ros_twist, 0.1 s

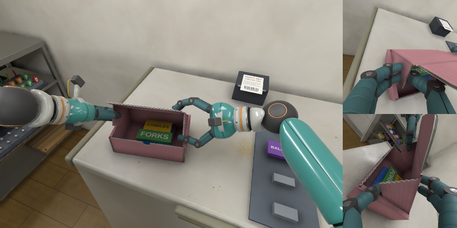R 609 -58 891, 2 92 -39, 59 30 75, 65, tips 0 -40 145, 12 42 147, -12 42 147. L 572 132 899, 73 -26 -64, -11 -96 26, 0, tips 0 13 146, 12 -2 143, -12 -3 144. Base. Camera 244 -153 1269, 70 24 -68, 32 -95 0

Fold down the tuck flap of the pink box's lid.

right_twist: {linear: {x: 0.002, y: 0.001, z: -0.008}, angular: {x: 0.00, y: 0.00, z: 0.00}}
right_gripper: {position: 0.069}
right_thumb: {thumb_x: 0.000, thumb_y: -0.014, thumb_z: -0.003}
right_index: {index_x: 0.000, index_y: 0.000, index_z: 0.000}
right_middle: {middle_x: 0.000, middle_y: 0.000, middle_z: 0.000}
left_twist: {linear: {x: -0.003, y: 0.015, z: 0.007}, angular: {x: 0.00, y: 0.00, z: 0.00}}
left_gripper: {position: 0.000}
left_thumb: {thumb_x: 0.000, thumb_y: 0.000, thumb_z: 0.000}
left_index: {index_x: 0.000, index_y: 0.000, index_z: 0.000}
left_middle: {middle_x: 0.000, middle_y: 0.000, middle_z: 0.000}
cmd_vel: {linear: {x: -0.003, y: 0.000}, angular: {z: 0.00}}
